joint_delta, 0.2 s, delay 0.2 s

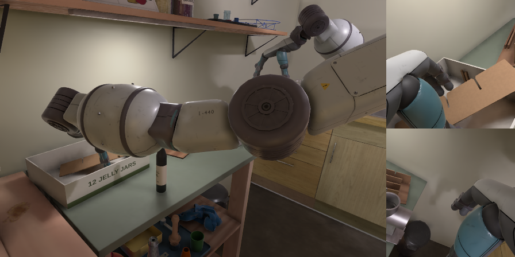R joints 82 35 -56 118 36 -98 62, 698 -59 273, 0 0 -100, 100 0 0, 119, tips 21 -14 152, 30 130 154, 6 130 155. L joints 69 39 -11 39 79 -66 -50, 859 582 50, 5 -29 -96, -93 33 -14, 72, tips 21 -12 153, 30 -105 155, 6 -104 154. Torso joints 465. Base. Camera 159 853 408, 69 -64 -34, -66 -75 5

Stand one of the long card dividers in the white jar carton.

L500501500501500500501488t500493500i500505500m500505500 B500500500
